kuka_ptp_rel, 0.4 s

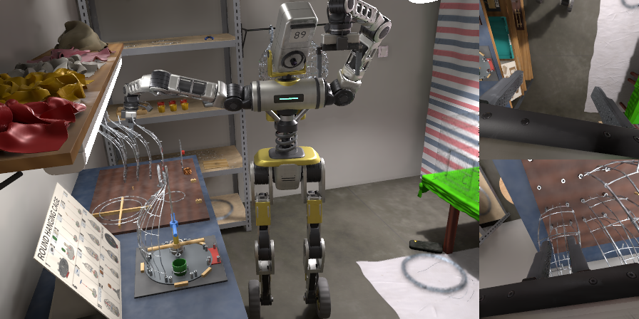R joints 149 68 58 71 -108 -70 -67, -111 -724 198, 3 -16 -99, 97 22 0, 27. L joints 158 20 -127 74 -30 105 -139, 379 136 532, 0 0 -100, 0 100 0, 110. Torso joints 483. Base. Camera 1698 -147 791, -92 -4 -38, -2 100 -6

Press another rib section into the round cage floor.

R: PTP_REL {A1 -0.11, A2 0.00, A3 0.31, A4 -0.03, A5 -0.11, A6 0.20, A7 0.14}
R: GRIP(0.0)
